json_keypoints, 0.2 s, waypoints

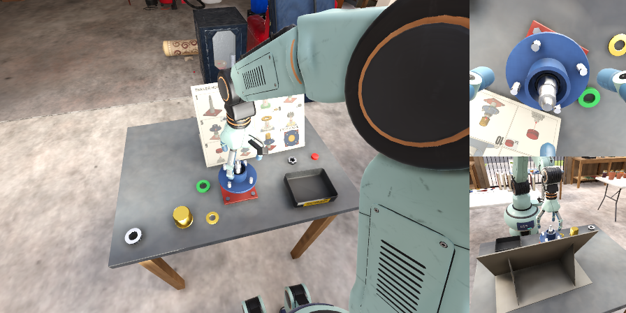R 433 94 161, 0 0 -100, 4 100 0, 107, tips 0 -64 147, 53 30 147, -52 30 147. Base. Camera 50 193 650, 62 -15 -77, -23 -97 0
{"arm": {"points": [432.3, 93.6, 280.9, 430.0, 29.9, 160.9, 435.4, 157.3, 160.9], "thumb": [0.0, -64.4, 146.8], "index": [52.5, 30.0, 146.9], "middle": [-52.2, 30.1, 146.8]}, "base": [0.0, 0.0, 0.000]}

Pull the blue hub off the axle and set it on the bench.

{"arm": {"points": [432.2, 93.6, 255.9, 430.9, 44.4, 135.9, 434.5, 142.8, 135.9], "thumb": [0.0, -52.3, 146.8], "index": [36.9, 21.3, 146.9], "middle": [-36.7, 20.9, 146.8]}, "base": [-0.4, -0.4, 0.000]}
